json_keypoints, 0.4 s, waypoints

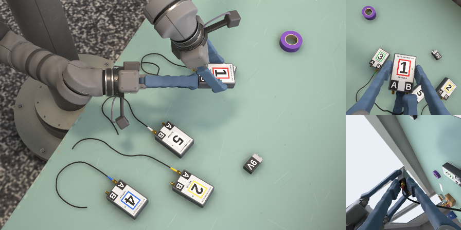R 604 55 167, 65 76 -8, -38 24 -89, 16. L 632 110 174, 28 32 -91, 75 -66 0, 53. Camera 952 -343 1081, -31 31 -90, 69 72 1
{"right": {"points": [525.9, -35.9, 176.0, 610.9, 50.4, 182.5, 597.2, 58.9, 150.6]}, "left": {"points": [598.7, 72.2, 282.4, 659.9, 86.1, 173.8, 604.8, 134.6, 173.7]}}

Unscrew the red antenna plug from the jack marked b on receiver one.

{"right": {"points": [526.0, -36.1, 177.1, 608.7, 51.5, 176.0, 600.3, 57.0, 158.7]}, "left": {"points": [598.8, 73.0, 282.9, 656.3, 90.1, 174.3, 608.4, 132.2, 174.2]}}
